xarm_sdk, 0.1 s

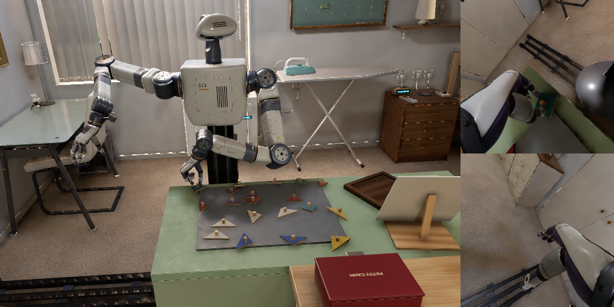R 320 -519 1021, 0 0 -100, 77 -64 0, 96, tips 15 -12 123, 21 106 124, 4 106 125, -13 107 122, -28 104 102. L 304 -85 889, -2 20 -98, 22 96 20, 10, tips 15 -29 124, 15 -65 125, 6 -44 74, -10 -40 66, -22 -39 59. Base. Camera 1745 164 1684, -91 -6 -42, -4 100 -4
right.set_servo_cartesian([320.2, -519.4, 1021.1, 179.9, -0.1, 50.3])
right.set_gripper_position(850)
right.move_thumb(14.9, -12.1, 123.1)
right.move_index(21.1, 105.7, 124.2)
right.move_middle(4.0, 106.3, 125.3)
right.move_ring(-12.5, 106.7, 121.6)
right.move_little(-28.1, 104.4, 102.2)
left.set_servo_cartesian([304.0, -85.0, 889.3, 168.7, -3.4, 167.9])
left.set_gripper_position(93)
left.move_thumb(14.9, -29.1, 124.5)
left.move_index(15.3, -65.4, 125.1)
left.move_middle(6.3, -43.7, 73.9)
left.move_ring(-9.9, -40.1, 65.6)
left.move_little(-21.5, -39.3, 59.5)
base.move(0.0, 0.0, 0.0)

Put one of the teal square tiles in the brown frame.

right.set_servo_cartesian([320.4, -519.5, 1021.1, 179.9, -0.1, 50.3])
right.move_thumb(14.9, -12.0, 123.1)
left.set_servo_cartesian([304.0, -83.7, 881.3, 168.8, -3.1, 167.8])
left.set_gripper_position(34)
left.move_thumb(14.8, -33.8, 124.6)
left.move_index(15.2, -61.8, 125.2)
left.move_middle(6.3, -43.7, 74.9)
left.move_ring(-9.9, -40.1, 66.7)
left.move_little(-20.7, -39.3, 59.6)
base.move(0.0, -0.2, 0.0)
